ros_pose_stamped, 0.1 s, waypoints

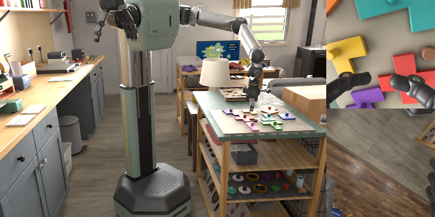R 430 -506 1295, 0 0 -100, 0 100 0, 126, tips 0 -75 145, 23 74 147, 0 74 147, -23 74 147. L 549 301 838, -8 12 -99, 51 -85 -14, 23, tips 0 21 129, 23 -102 130, 0 -19 131, -23 -99 133. Base. Camera 1276 -1068 1365, -69 64 -33, 69 73 -2
right_pose: {position: {x: 0.4302, y: -0.5061, z: 1.2948}, orientation: {x: 0.000, y: -1.000, z: 0.000, w: 0.001}}
right_gripper: {position: 0.1261}
right_thumb: {thumb_x: 0.0000, thumb_y: -0.0753, thumb_z: 0.1451}
right_index: {index_x: 0.0230, index_y: 0.0736, index_z: 0.1467}
right_middle: {middle_x: 0.0000, middle_y: 0.0736, middle_z: 0.1467}
right_ring: {ring_x: -0.0230, ring_y: 0.0736, ring_z: 0.1467}
left_pose: {position: {x: 0.5486, y: 0.3007, z: 0.8383}, orientation: {x: -0.960, y: -0.269, z: 0.020, w: 0.069}}
left_gripper: {position: 0.0226}
left_thumb: {thumb_x: 0.0000, thumb_y: 0.0208, thumb_z: 0.1285}
left_index: {index_x: 0.0230, index_y: -0.1016, index_z: 0.1299}
left_middle: {middle_x: 0.0000, middle_y: -0.0194, middle_z: 0.1310}
left_ring: {ring_x: -0.0230, ring_y: -0.0988, ring_z: 0.1325}
base: {forward: 0.0000, left: 0.0000, turn_left: 0.000}

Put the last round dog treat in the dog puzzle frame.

right_pose: {position: {x: 0.4303, y: -0.5075, z: 1.2938}, orientation: {x: 0.000, y: -1.000, z: -0.001, w: 0.001}}
left_pose: {position: {x: 0.6046, y: 0.2564, z: 0.8332}, orientation: {x: -0.974, y: -0.217, z: 0.012, w: 0.069}}
left_gripper: {position: 0.0230}
left_thumb: {thumb_x: 0.0000, thumb_y: 0.0209, thumb_z: 0.1286}
left_index: {index_x: 0.0230, index_y: -0.1014, index_z: 0.1300}
left_middle: {middle_x: 0.0000, middle_y: -0.0195, middle_z: 0.1310}
left_ring: {ring_x: -0.0230, ring_y: -0.1026, ring_z: 0.1286}
base: {forward: 0.0003, left: -0.0002, turn_left: 0.000}
